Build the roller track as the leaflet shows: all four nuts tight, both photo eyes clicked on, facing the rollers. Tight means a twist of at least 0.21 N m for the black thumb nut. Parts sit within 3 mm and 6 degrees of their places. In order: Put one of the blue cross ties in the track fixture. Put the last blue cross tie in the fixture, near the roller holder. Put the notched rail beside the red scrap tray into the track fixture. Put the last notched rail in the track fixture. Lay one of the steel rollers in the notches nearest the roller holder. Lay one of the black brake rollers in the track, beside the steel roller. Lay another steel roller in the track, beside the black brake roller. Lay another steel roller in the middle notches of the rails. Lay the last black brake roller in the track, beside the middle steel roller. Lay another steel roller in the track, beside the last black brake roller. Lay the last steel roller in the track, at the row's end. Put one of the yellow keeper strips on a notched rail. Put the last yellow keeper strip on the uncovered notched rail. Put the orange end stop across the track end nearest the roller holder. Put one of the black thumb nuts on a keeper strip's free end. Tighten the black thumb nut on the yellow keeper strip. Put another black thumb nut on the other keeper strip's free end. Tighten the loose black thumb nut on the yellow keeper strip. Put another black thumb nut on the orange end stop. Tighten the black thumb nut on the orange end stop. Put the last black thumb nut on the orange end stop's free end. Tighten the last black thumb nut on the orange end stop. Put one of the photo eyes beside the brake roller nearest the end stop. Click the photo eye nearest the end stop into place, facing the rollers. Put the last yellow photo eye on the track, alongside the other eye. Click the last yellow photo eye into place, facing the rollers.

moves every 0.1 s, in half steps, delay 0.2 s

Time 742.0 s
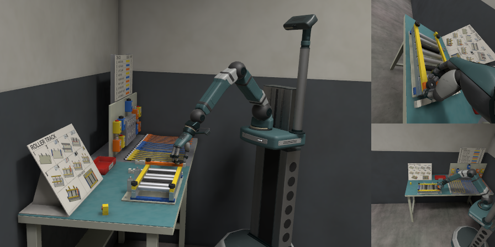C511 R500636700497600502429500430032t517524624i524571625m506570625e570528767

R504500498513470518500
R505500497512472517500
R504500498512476514500
R502500497510482510500
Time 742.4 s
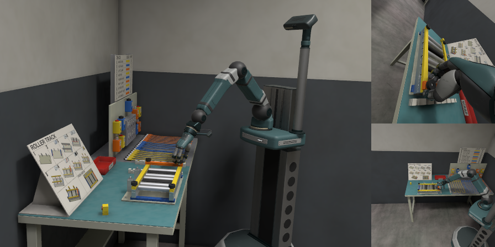C511 R500636700485598509444499417033t516523624i524571625m506571625e571528767

R501500498505490507500
hold
hold
R500500500500500500500
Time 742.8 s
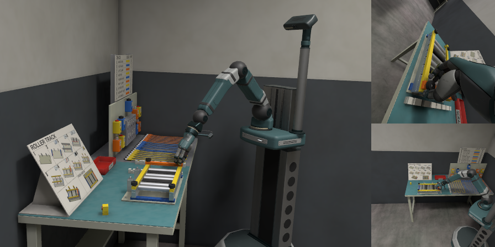C511 R500636699475596513455500411033t516523624i524571625m506571625e572528766

hold
Rt499505500i500496500m500496500
R499498502
Rt500505500i500496500m500496500
Rt500499500i500496500m500496500
R500498500498502499500t500499500i500496500m500496500
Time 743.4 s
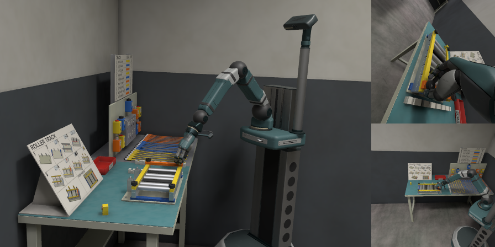C511 R500636699475596513455500410027t515526624i524568625m506568625e572528766

R500498500495508496500i500496500m500496500
R499498502491514493500i500495500m500501500
R496500502487522487500i500495500m500501500
R496500502484528485500t500509498i499497499m500496499
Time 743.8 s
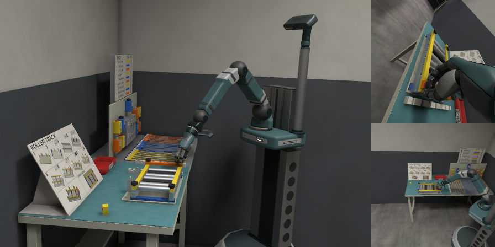C511 R500636699476596512453499412024t515525625i524563625m506564625e572527767

R496500505483532483500t502522493i498492496m499489496
R496498505481532485500t502522493i498492496
R495498503481532485500t503522493i498490496m499489495
R493498505483532483500t504525491i498488496m500486494
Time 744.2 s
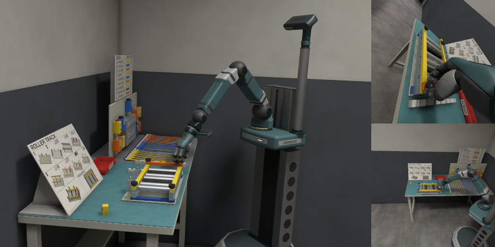C511 R500636699488599505438496422019t515528624i524561625m506563625e571528767

R493498505483532483500t506529489i498487495m500484493
R495498506481532485500t508533486i497486494m499483492
R495498506481532485500t509537484i497485494m498481491
R494498508481532485500t511538482i497485493m498479490
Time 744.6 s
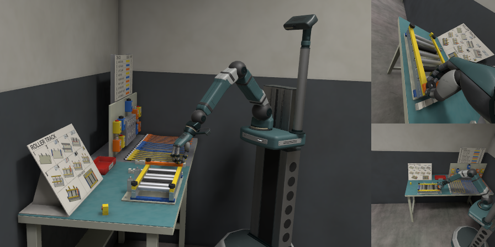C511 R500636699499600494422495438017t511529624i524559624m507564625e570528768

R494498508481532485500
R495500509483528486500
R497500507489522488500
R497500507493514492500
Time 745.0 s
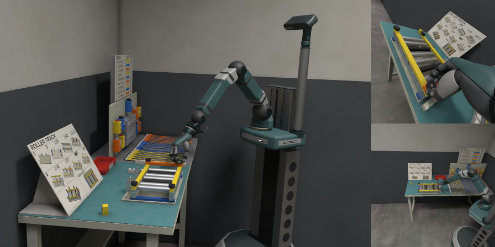C511 R500636699507598480410497457017t511530623i524558624m506564625e570527769

hold
Rt512538481
hold
hold
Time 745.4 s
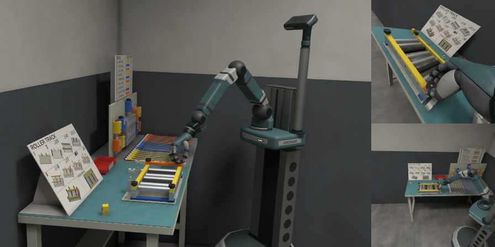C511 R499636699509596473406500466017t511529624i524558624m506564624e570527769

Rt507521493i498492497m500489496
Rt499500500i500499500m500499500
Rt500498500i500502500m500502500
Rt500496500i500504500m499504500
Rt501492500i500510500m499509500
Rt503493500i500512500m500510501
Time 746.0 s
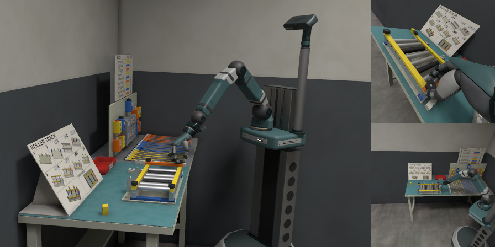C511 R499636700509596473406500466022t511526624i525561625m506565624e570527769

R501500498t503496500i499511500m500510501
Rt503500500i499504500m501508501
R501502498502496501500
R501502498505492504500i500498501
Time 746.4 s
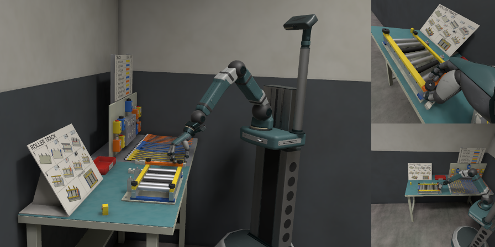C511 R499636700510596473406500467040t514520624i524574625m506575625e570527769

R501502498509484507500m500502501
R501500496514478511500i500499500m500501501
R502500494517472514500m500500501
R504500495519470515500m500498501
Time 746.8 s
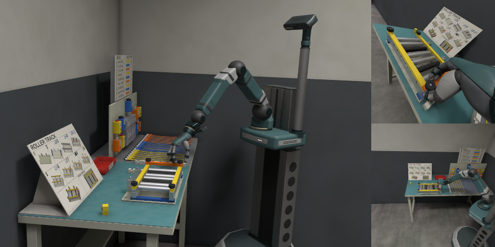C511 R499636700508597479409498459040t515521624i524572626m507578625e570527769

R502500497517470517500m500495500
R502498497517468517500m500494499
R504500495519468515500
R504500495519468515500
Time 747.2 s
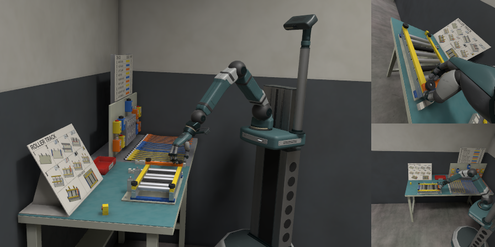C511 R499636700500600492420495441038t515521624i524572625m507575626e570527768

R504500498517470517500
R504500498517470517500
R504500498517470517500
R505502497519468515500
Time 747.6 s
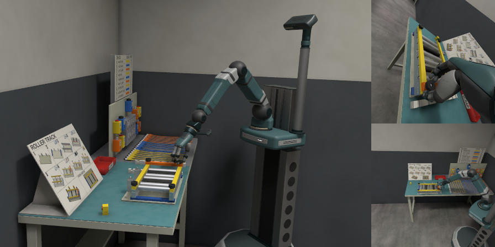C511 R500636700489599503435495424037t515521624i524572625m507572625e571527767

R504502498516472512500
R504500498510480510500
R501500498505488507500
hold
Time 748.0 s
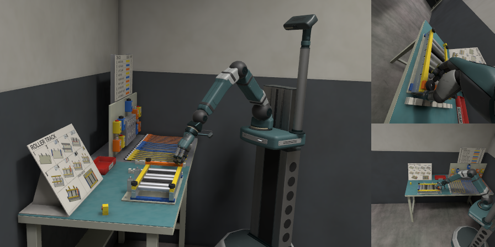C511 R500636700477597512452499412037t515521624i524572625m507572625e572527767

hold
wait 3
R503500500
hold
hold
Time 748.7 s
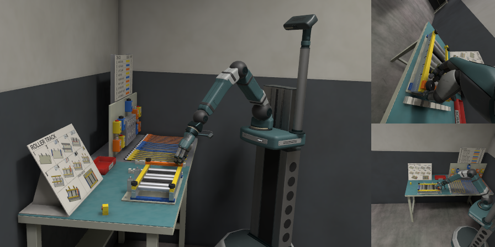C511 R500636699475596512456500410037t515521624i524572625m507572625e572527766

hold
R497498500t500503500i500496500m500495500
hold
Rt500503500i500496500m500495500
R499500502t500503500i500496500m500495500
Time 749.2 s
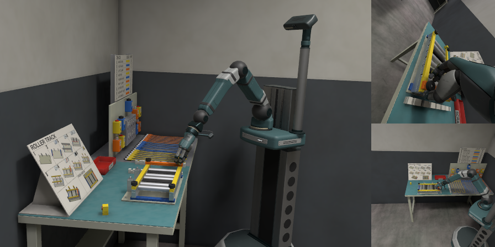C511 R500636699475596512456500410035t515521624i524571625m507571625e572527766

R499500502497504498500t500503500i500496500m500495500
R499500502495512493500t500503500i500496500m500495500
R498500503489520488500t500503500i500495500m500501500
R496500502486526486500t500499500i500495500
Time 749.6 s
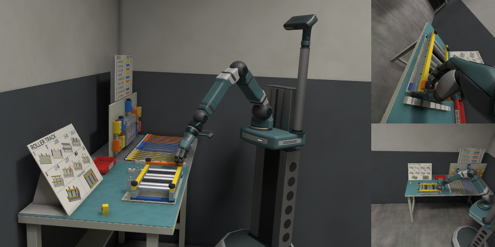C511 R500636699475596512455499411025t515525624i524565625m507565625e572527767

R496500502483530486500t501506499i500497499m500495498
R496500502483532483500t502519495i498492497m499489496
R496498505483532483500t503521494i498492497m499489496
R495498503481532485500t504523493i498491497m499489496
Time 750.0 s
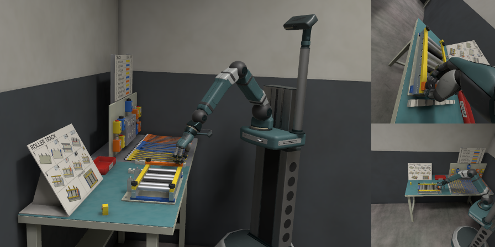C511 R500636699486599506440496420023t514526624i524562626m507565625e571528767

R493498505481532485500t505526491i498489496m499487495
R493498505481532485500t506530489i498487495m499485494
R495498506481530485500t507533486i498486494m499483492
R495498506481532485500t508536484i498484493m499481491
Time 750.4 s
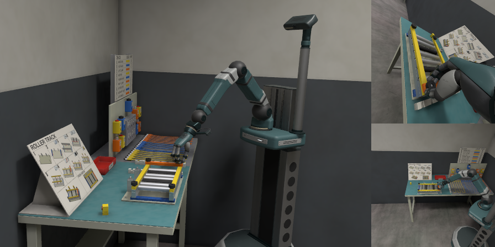C511 R500636699498600495423495436019t513528624i523560625m506563625e571527768

R494498508481532485500t508537483i497484493m499479490
R494498508481530485500t509536483
R494498508487524487500
R495500509492518491500
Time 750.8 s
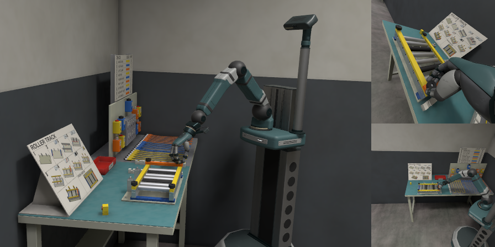C511 R500636699506598482411497454016t512530623i524558624m504564625e570527768

R495500509494510495500
hold
R497500507
hold
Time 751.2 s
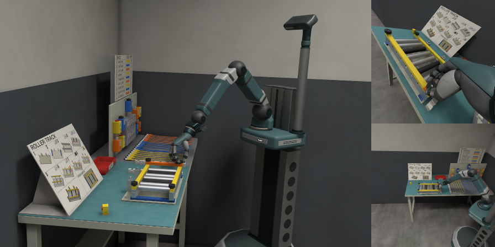C511 R500636699509596473406499465016t512529624i523558624m502563624e570527769

Rt507529489i498489495m503484493
Rt502510497i499496498m502495498
Rt500499500i500501500m499501500
Rt500497500i500503500m499503500
Rt500496500i500504500m499505500
R500500503501500498500t501493500i500510500m500510501
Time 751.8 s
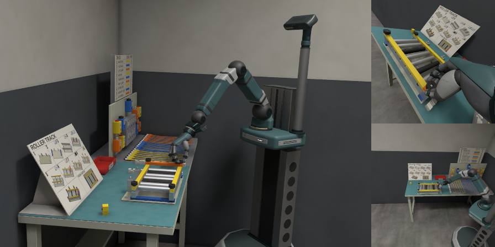C511 R499636699509596473406499466021t512527624i523560624m502564624e570527769

Rt502494500i500512500m502512501
Rt502497501i500509501m502511502
Rt502500500i500503501m505508501
Ri500499500m505505501
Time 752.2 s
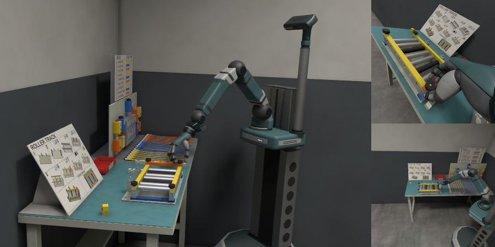C511 R499635700510596474406500466038t514520624i523572625m503574624e570527769

Rt501501500i500498500
hold
Rm501500500
Rm500499500
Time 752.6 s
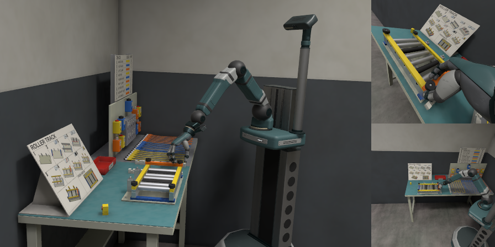C511 R499635700510596474406500466040t515521624i523572625m509579625e570527769

Rm500498500
R499500502t500499500i500501500m498496500
R499496502m498495500
R500488500m498495500
R500476500
R500466500
R500458500
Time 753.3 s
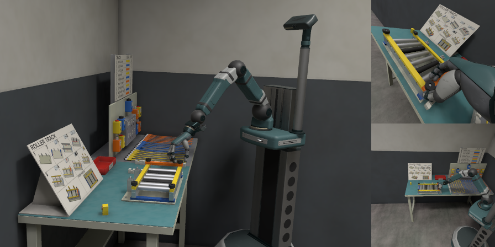C511 R499635700510596474406500466038t515521624i523573625m507574625e570527769

R500456500
R500468500
R500488500
hold
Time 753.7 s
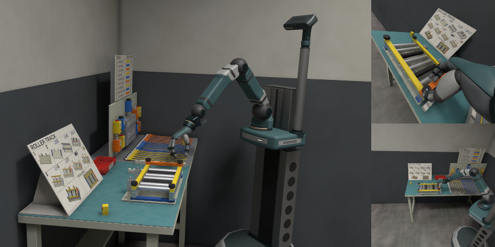C511 R499627700510596474406500466038t515520624i523573625m506573625e573523772

hold
hold
hold
Rt500497501i500505501m500496498
Rt500487502i498516502m499483487
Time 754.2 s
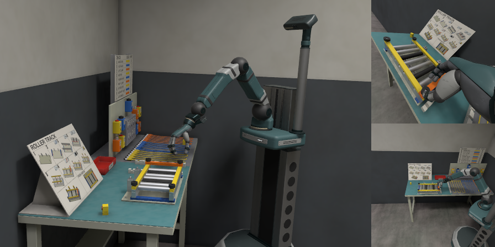C511 R499625700510596474406500466038t515520624i523573625m506573625e574523772

Rt500476500i495526500m499473469
Rt501473498i495526497m500477461
Rt501480497i494516496m501489468
Ri496507498m501497483
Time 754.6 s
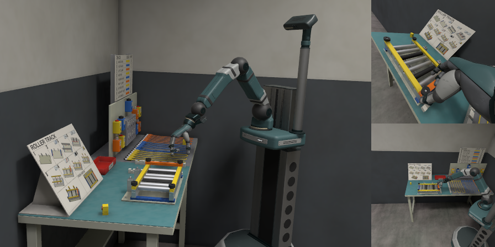C511 R499625700510596474406500466054t515503626i520594627m505549602e574523772

Rm500499493
Rm500500495
hold
R501500506t500511501i500494501m500501498
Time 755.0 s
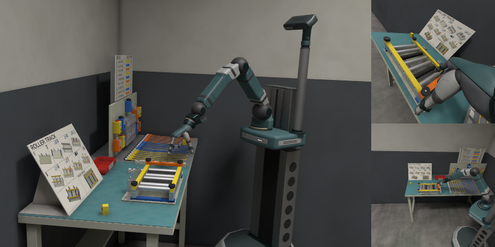C511 R499625700510596474406500466071t516488623i516606624m506543577e574523772

R501500521502500501500t500516501i500489501
R502498545503502502500t499515501i499487501
R504498578505504504500t499512500i499486500
R506498602506504505500t500513500i500487500
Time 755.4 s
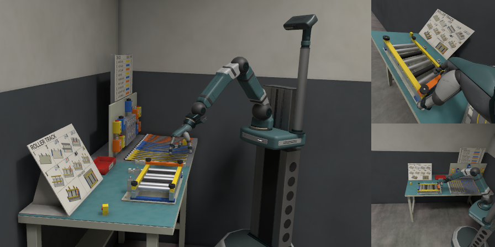C511 R499625703509596474406500466055t516501624i515596625m506544574e574522773

R506500617509506505500t500513500i500488500
R505500619509506505500t500511500i500488500
R503500621509508505500t500509499i501489499m500500499
R505500622510508503500t500501500i500496500m501500500
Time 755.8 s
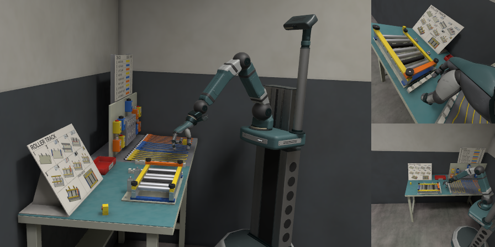C511 R500625723505597478405498470032t515515625i515580625m506544574e577516781

R504500623510508503500m500500501
R502500622510510503500t501513497i501485497m500500499
R502500622510510503500t500501500i500499500m499500500
R504500623512512502500t500512498i501490498m500500498
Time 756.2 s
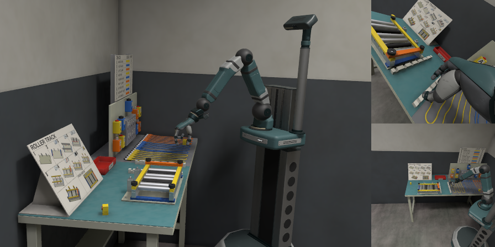C511 R501625747500599484403497475024t515519624i515573625m506543574e582511791

R504500623512514502500t499494501i499507501m500500501
R502500625512514502500t500495501
R502500625512514502500
R502498625512516502500i500503501
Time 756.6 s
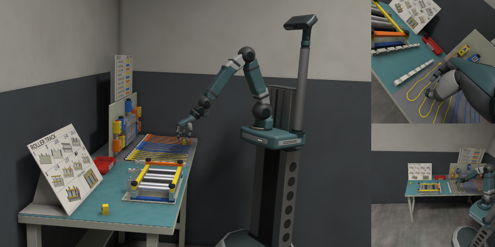C511 R502625771498600491401496484015t515526624i515568624m506543574e587508799

R502500625510516500500
R502500625511516499500
R503500628511516499500
R503500628511518499500
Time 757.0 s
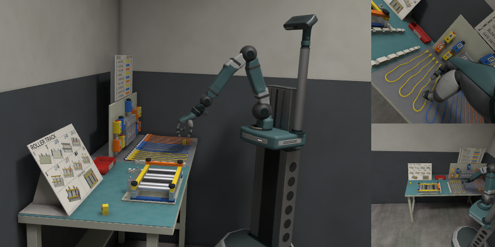C511 R503625795496600498400496494023t515521624i515573626m506543574e590506805

R504500626511518499500
R504500626511516499500
R504500629511516499500
R504498629512516497500
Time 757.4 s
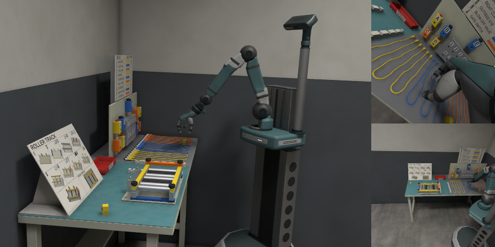C511 R504625819497600506400497506023t515521624i515573626m506543574e591506811

R504498629511516496500
R504500629511516496500
R503500628511514496500
R504504623511512496500
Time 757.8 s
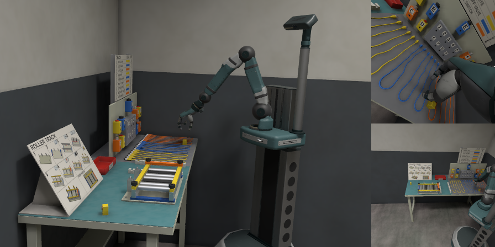C511 R505625844500599513401498517023t515521624i515573626m506543574e589507816

R505520606508510496500
R505538583505508497500
R504554549504504498500
R502554522
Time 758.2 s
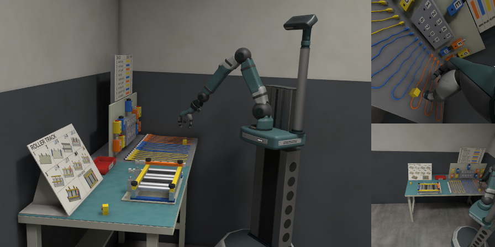C511 R505628866504598518403500525023t515521624i515573626m506543574e585510824

R502536507
hold
hold
hold
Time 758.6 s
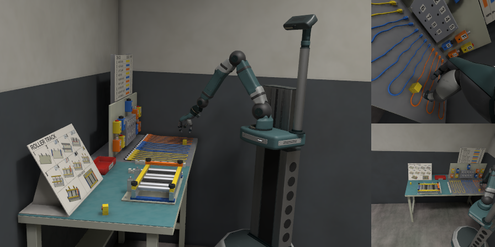C511 R505636870505598519403500526023t515521624i515573626m506543574e578514829

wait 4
R498500499
hold
hold
R500506500
R500530500
R498556499500498500500
R497568500
